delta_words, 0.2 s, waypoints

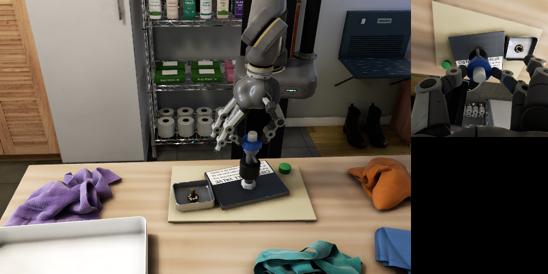R 124 563 869, -3 100 -1, -99 -3 -17, 44, tips 0 -36 175, 30 95 176, 0 32 177, -30 95 176. Camera 749, 0 54 84, 100 -1 0

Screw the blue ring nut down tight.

R left 1 down 4 cw 25 close 15t500531489i500500500m500456480r500500500
